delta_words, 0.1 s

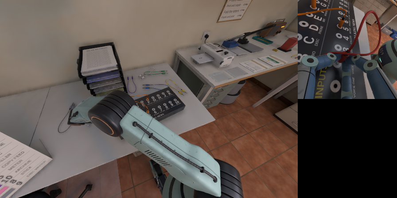R -140 564 282, 88 44 18, 20 0 -98, 6, tips 0 -22 146, 4 2 146, -7 1 148. Base. Camera 1394, 0 79 62, 100 0 0

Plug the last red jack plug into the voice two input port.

R left 1 down 4 tipaway 0 open 5t500513494i483491489m521490485 B500500500
